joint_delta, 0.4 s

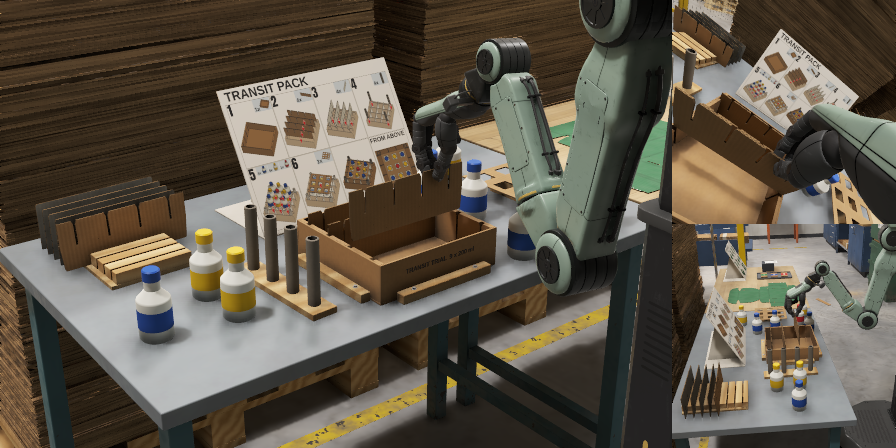R joints 10 6 138 9 -103 -8, 524 -25 171, 6 0 -100, 100 6 6, 0, tips 19 48 148, 30 65 149, 8 65 149, -13 51 67. Torso joints 627. Base. Camera -796 989 780, 78 -48 -39, -53 -85 -2

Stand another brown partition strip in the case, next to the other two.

R501469488501553493500t502514495i499493497m499495498r500499500 B500500500
